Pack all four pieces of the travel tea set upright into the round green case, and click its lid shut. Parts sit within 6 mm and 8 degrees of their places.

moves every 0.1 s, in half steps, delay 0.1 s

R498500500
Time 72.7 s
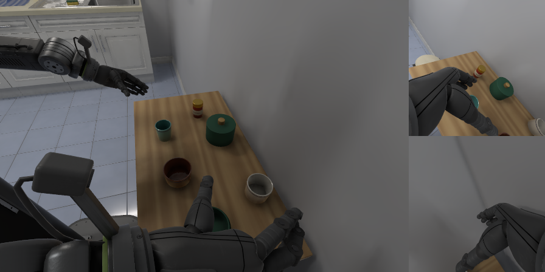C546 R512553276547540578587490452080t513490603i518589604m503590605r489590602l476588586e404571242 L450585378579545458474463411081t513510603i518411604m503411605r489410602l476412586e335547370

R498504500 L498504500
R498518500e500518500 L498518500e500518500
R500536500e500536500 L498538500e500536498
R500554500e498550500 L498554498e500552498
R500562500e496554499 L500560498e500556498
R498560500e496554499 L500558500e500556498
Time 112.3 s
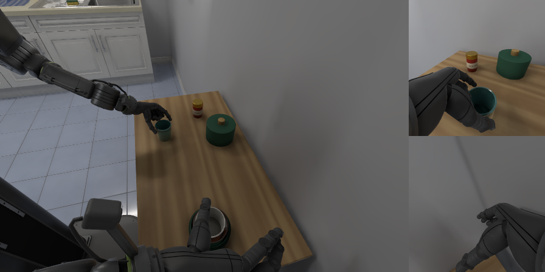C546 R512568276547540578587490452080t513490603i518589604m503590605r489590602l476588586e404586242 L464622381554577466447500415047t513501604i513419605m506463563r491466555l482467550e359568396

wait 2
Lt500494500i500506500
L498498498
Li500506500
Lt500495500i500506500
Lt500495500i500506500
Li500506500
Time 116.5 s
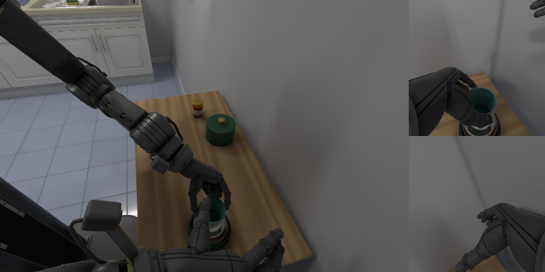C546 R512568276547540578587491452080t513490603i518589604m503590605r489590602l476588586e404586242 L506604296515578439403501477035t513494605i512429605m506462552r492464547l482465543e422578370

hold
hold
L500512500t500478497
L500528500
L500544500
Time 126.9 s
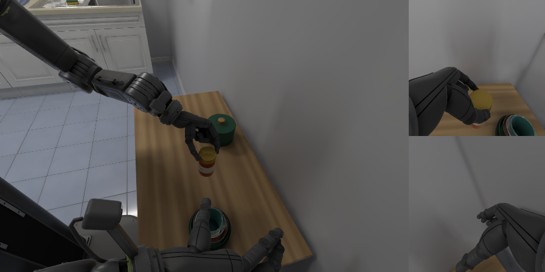C546 R512568276547540578587490452080t513490603i518589604m503590605r489590602l476588586e404586242 L504594320527571435408500461024t513486604i513437605m506462553r492466548l482466543e412577384

L513512379500526500500
L510518398500520498500
L506522424500514498500
L503520452500510500500r499499499l500499499
hold
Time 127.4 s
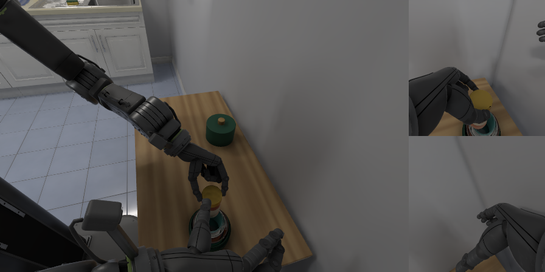C546 R512568276547540578587491452080t513490603i518589604m503590605r489590602l476588586e404586242 L506598298517571432403500477024t513486604i513437605m506462553r492466548l482466543e420578373

hold
hold
L498498500
hold
L498502500
L498514500
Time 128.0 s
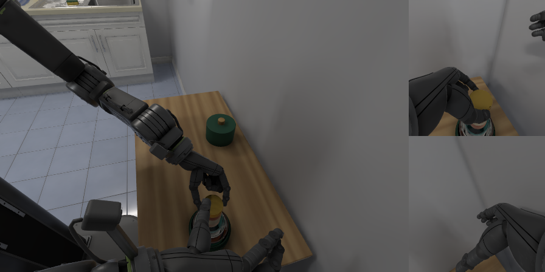C546 R512568276547540578587490452080t513490603i518589604m503590605r489590602l476588586e404586242 L506599296515571431402500478024t513486604i513437605m506462553r491465547l482465543e421578372

L500530500
L500548502
L500560502
L498564502e491506493
L498562502e493504491
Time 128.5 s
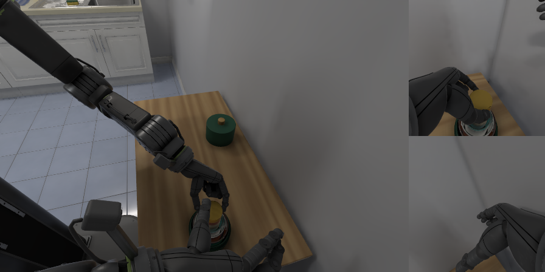C546 R512568276547540578587490452080t513490603i518589604m503590605r489590602l476588586e404586242 L506609296515571431402500478024t513486604i513437605m506462553r491465547l482465543e419579370

L496550499e495504491
L496536499e497502491
L498520500
hold
L498502502
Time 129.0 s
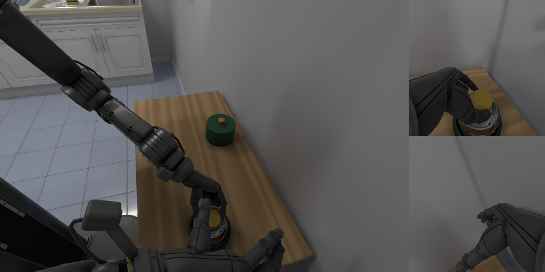C546 R512568276547540578587490452080t513490603i518589604m503590605r489590602l476588586e404586242 L506616296515571431402500478024t513486604i513437605m506462553r491465547l482465543e418579369

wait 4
L498498502
hold
hold
L498500502t501489498i501511498
Lt501500500i500501500
Lt500501500i500499500
Lt500501500i500498500
Lt500501500i500498500
L500496500t500502500i500498500
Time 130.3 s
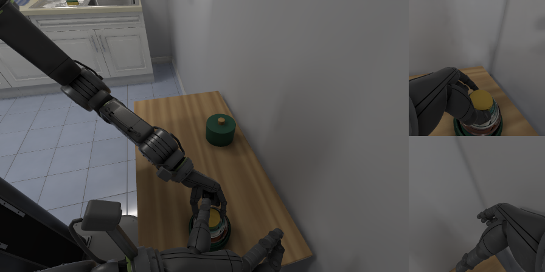C546 R512568276547540578587490452080t513490603i518589604m503590605r489590602l476588586e404586242 L506616296515571431402500478028t513488604i513434605m506462553r491465547l482465543e418579369

L500484502t500508500i500492500m500501503r500500502l500501503
L499470506500498498500t500507500i500492500m500502506r500501503
L501464531500494498500t500505500m500502506r500501506l500502505
L503468557498488500500m500500506l500500503
L506474590498480500500l500500503
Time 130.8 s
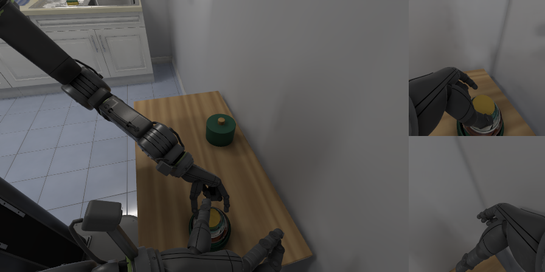C546 R512568276547540578587491452080t513490603i518589604m503590605r489590602l476588586e404586242 L507611301518571432403500475038t513496604i513426605m506464559r491466552l481467547e417579372

L509478613500474500500r500500502l501500501e470496552
L511482625500468500500m499500501r500500502l501500501e464498549
L512486629500462498500l501500501e461500541
L510488629500458498500m500500501
L510490629500456498500r500500501
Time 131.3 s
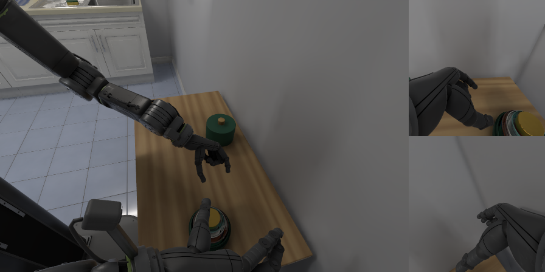C546 R512568276547540578587490452080t513490603i518589604m503590605r489590602l476588586e404586242 L510608326533571437412500453039t513496604i513426605m505463562r491466555l482467549e410579382

L511490627500456500500l500501501
L511492627500454500500
L510494629500454500500e477502506
L510496629500454498500e483500507
L512498629500458498500
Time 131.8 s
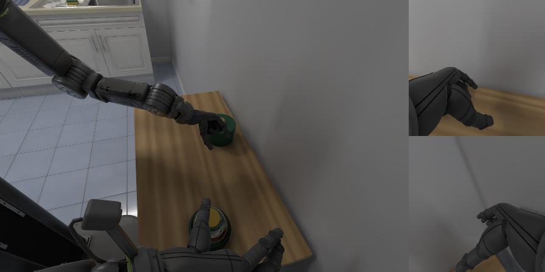C546 R512568276547540578587490452080t513490603i518589604m503590605r489590602l476588586e404586242 L513606351550570449429500430039t513496604i513426605m505463562r491466556l482468550e404580384

L513500627500460498500
L511504621500466500500
L509506611500472500500
L509508586500478500500
L505512561
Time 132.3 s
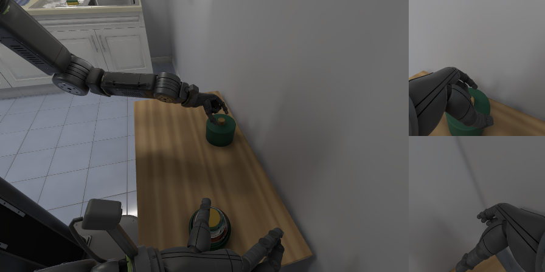C546 R512568276547540578587490452080t513490603i518589604m503590605r489590602l476588586e404586242 L517607379562570464450500414039t513496604i513426605m505463562r491466556l482468550e403579387

L503510535502492500500
L500504516
Le503498505
hold
hold
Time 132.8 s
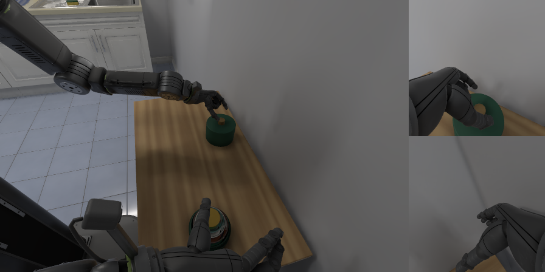C546 R512568276547540578587490452080t513490603i518589604m503590605r489590602l476588586e404586242 L517609384563570467453501412039t513496604i513426605m505463562r491466556l482468550e403578387

hold
L498510498t500495500i500505500
L499522496498500500500t500489500i500510500
L499534496t500493500i500506500m500500499
L498538498t500501500i500500499m499500500
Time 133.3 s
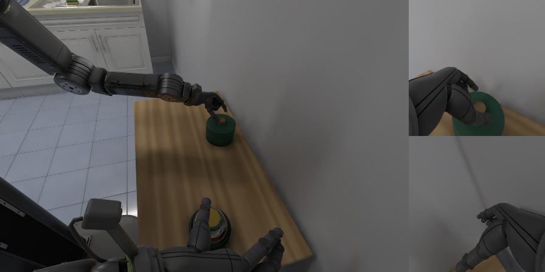C546 R512568276547540578587490452080t513490603i518589604m503590605r489590602l476588586e404586242 L517611383563570466453500412029t513489605i512432606m505463562r491466556l482468550e403578387

L498534500t500498500i500503500
L498528500
L498516500
Lt500494499i501507499m501500500
Lt501482497i502518496m501500498r500500498l501499498
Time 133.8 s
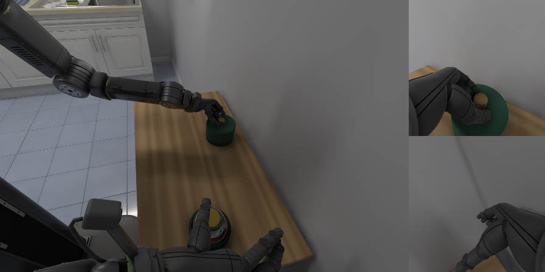C546 R512568276547540578587490452080t513490603i518589604m503590605r489590602l476588586e404586242 L517617383563570466453500412023t513486604i513437605m505463562r491466556l482468550e404580384

Lt500499500i500499500m501500500r501500500l501500500
Li499494501m500500501
Lt500507501i499491501r500500501l500500501
Li499496500
Lt500495500i500505500
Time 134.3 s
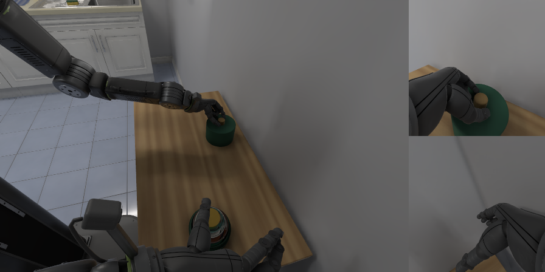C546 R512568276547540578587490452080t513490603i518589604m503590605r489590602l476588586e404586242 L517617383563570466453500412023t513485605i513436605m505463563r492466555l482467550e404580384

Li500505500
Li500505500
Lt500495500i500505500
Li500505500
Lt500496500i500505500
